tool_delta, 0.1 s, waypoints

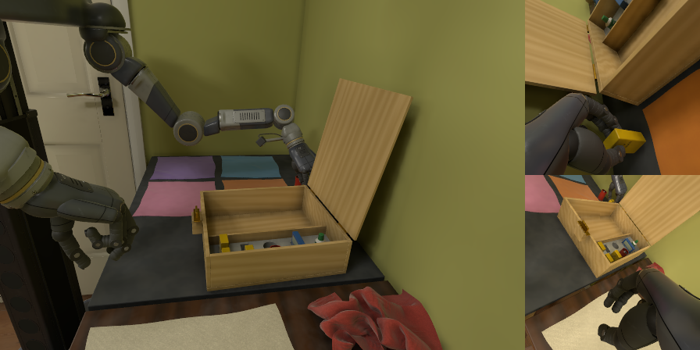R -218 286 345, 0 100 0, 76 0 65, 23, tips 16 28 125, 24 66 125, 7 66 125, -10 41 66, -21 39 59. L 164 415 865, 27 96 11, -38 0 93, 13, tips 16 -33 124, 23 -62 125, 7 -61 125, -10 -40 62, -21 -40 56. Base. Camera 469, 2 40 92, 100 -5 0

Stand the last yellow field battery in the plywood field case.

R500500500500500501501t500500500i501500501r500500500l500500500 L500500500500500500487t500487496i499505498m499507497r500500497l501500498 B500500500
